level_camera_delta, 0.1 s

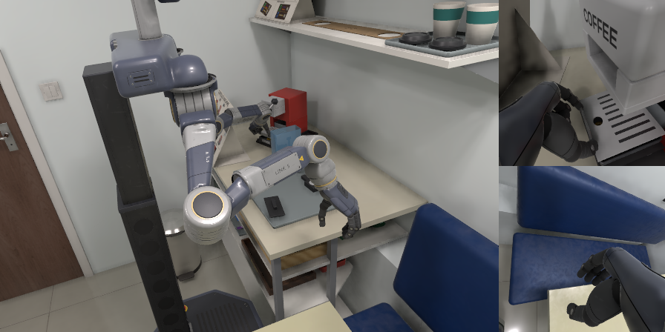R 170 611 745, -25 97 3, 94 25 -25, 44, tips 15 17 124, 21 76 126, 4 77 125, -12 77 122, -27 79 109. L 10 750 1701, 32 90 29, 67 0 -74, 35, tips 15 -13 124, 15 -82 126, 6 -45 62, -11 -43 56, -22 -41 51. Base. Camera 827, -4 48 88, 100 9 0

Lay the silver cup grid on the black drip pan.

R500500500500500500501t500500500i500501500m500500500r500500500l500500500 L501506500500500500485t502479497i502521497m500500500r500501500l501500500 B500500500
